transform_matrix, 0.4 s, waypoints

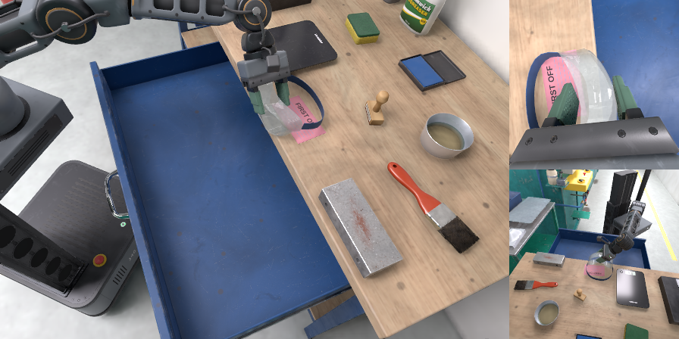R 285 -637 211, -43 -47 -77, -74 68 0, 51. Camera -217 -770 793, 49 15 -86, 38 -93 5
matrix: -0.519 -0.738 -0.432 0.285 -0.568 0.675 -0.471 -0.637 0.639 0.001 -0.769 0.211; gripper: 0.051

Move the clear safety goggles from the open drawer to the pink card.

matrix: -0.520 -0.737 -0.431 0.285 -0.568 0.675 -0.471 -0.637 0.639 0.000 -0.770 0.211; gripper: 0.070
